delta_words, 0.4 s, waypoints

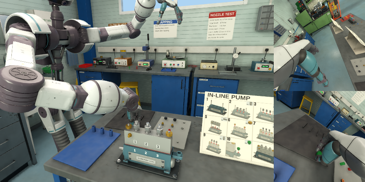R -26 508 872, 0 100 -1, 37 0 93, 11, tips 22 41 152, 34 72 154, 9 72 154. L 219 -91 1191, -1 100 0, -99 -1 10, 119, tips 21 14 152, 30 -130 154, 6 -130 154. Base. Camera 540, -1 32 95, 100 3 0

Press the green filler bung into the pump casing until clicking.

R right 14 up 21 near 1 tipaway 0 close 11t501515495i498492497m500492496 L right 0 tipaway 0 B500500500
